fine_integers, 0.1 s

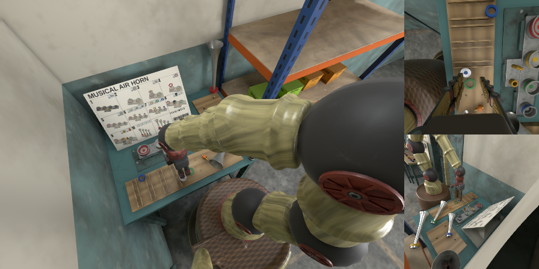R 292 151 74, 0 0 -100, 100 6 0, 43. Camera 35 166 774, 47 -20 -86, -39 -92 0
29162,15111,7371,21566,22835,-86,4331

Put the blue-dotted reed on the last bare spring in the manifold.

27185,15471,6285,19637,24557,15,4332
